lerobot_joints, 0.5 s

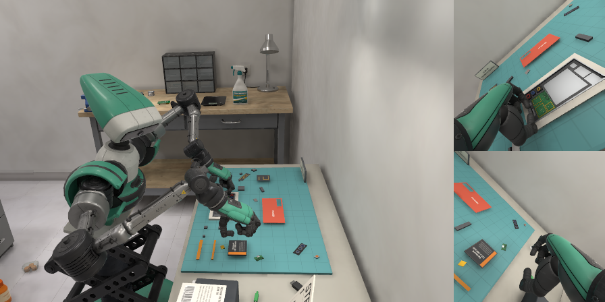R joints 96 80 -54 107 86 -79 16, 541 -358 139, 0 0 -100, 98 18 0, 16, tips 17 25 106, 17 69 107, 6 43 74, -10 40 66, -22 39 60. L joints 139 43 -117 135 67 -71 96, 454 76 15, -1 0 -100, -100 1 1, 4, tips 18 -32 107, 18 -59 108, 7 -45 63, -10 -43 56, -22 -42 51. Torso joints 136. Base. Camera 583 -1165 752, -8 91 -40, 100 6 -4
{"right_j1.pos": 95.6, "right_j2.pos": 79.7, "right_j3.pos": -54.5, "right_j4.pos": 106.6, "right_j5.pos": 85.8, "right_j6.pos": -79.4, "right_j7.pos": 15.7, "right_grip.pos": 17, "right_thumb_x.pos": 16.9, "right_thumb_y.pos": 25.1, "right_thumb_z.pos": 106.0, "right_index_x.pos": 17.1, "right_index_y.pos": 69.0, "right_index_z.pos": 107.4, "right_middle_x.pos": 6.1, "right_middle_y.pos": 43.5, "right_middle_z.pos": 74.3, "right_ring_x.pos": -9.9, "right_ring_y.pos": 40.0, "right_ring_z.pos": 65.7, "right_little_x.pos": -21.6, "right_little_y.pos": 38.8, "right_little_z.pos": 60.0, "left_j1.pos": 139.0, "left_j2.pos": 43.1, "left_j3.pos": -116.6, "left_j4.pos": 134.9, "left_j5.pos": 67.1, "left_j6.pos": -71.4, "left_j7.pos": 95.9, "left_grip.pos": 5, "left_thumb_x.pos": 17.7, "left_thumb_y.pos": -32.3, "left_thumb_z.pos": 107.0, "left_index_x.pos": 18.1, "left_index_y.pos": -58.7, "left_index_z.pos": 108.3, "left_middle_x.pos": 6.7, "left_middle_y.pos": -44.7, "left_middle_z.pos": 63.1, "left_ring_x.pos": -10.1, "left_ring_y.pos": -43.3, "left_ring_z.pos": 55.6, "left_little_x.pos": -21.8, "left_little_y.pos": -42.2, "left_little_z.pos": 50.8, "t1.pos": 136.2, "forward.pos": 0.0, "left.pos": 0.0, "turn_left.pos": 0.0}

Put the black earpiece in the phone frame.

{"right_j1.pos": 95.6, "right_j2.pos": 79.7, "right_j3.pos": -54.5, "right_j4.pos": 106.5, "right_j5.pos": 85.8, "right_j6.pos": -79.4, "right_j7.pos": 15.7, "right_grip.pos": 17, "right_thumb_x.pos": 16.8, "right_thumb_y.pos": 24.9, "right_thumb_z.pos": 106.1, "right_index_x.pos": 17.1, "right_index_y.pos": 69.1, "right_index_z.pos": 107.3, "right_middle_x.pos": 6.0, "right_middle_y.pos": 43.6, "right_middle_z.pos": 74.9, "right_ring_x.pos": -9.4, "right_ring_y.pos": 40.0, "right_ring_z.pos": 65.8, "right_little_x.pos": -21.4, "right_little_y.pos": 38.8, "right_little_z.pos": 60.1, "left_j1.pos": 138.3, "left_j2.pos": 42.6, "left_j3.pos": -116.8, "left_j4.pos": 134.7, "left_j5.pos": 66.2, "left_j6.pos": -71.3, "left_j7.pos": 96.5, "left_grip.pos": 0, "left_thumb_x.pos": 17.7, "left_thumb_y.pos": -38.4, "left_thumb_z.pos": 103.6, "left_index_x.pos": 19.3, "left_index_y.pos": -50.9, "left_index_z.pos": 104.3, "left_middle_x.pos": 6.7, "left_middle_y.pos": -44.7, "left_middle_z.pos": 63.0, "left_ring_x.pos": -10.2, "left_ring_y.pos": -43.6, "left_ring_z.pos": 55.4, "left_little_x.pos": -21.4, "left_little_y.pos": -42.2, "left_little_z.pos": 50.7, "t1.pos": 136.2, "forward.pos": 0.0, "left.pos": 0.0, "turn_left.pos": 0.0}
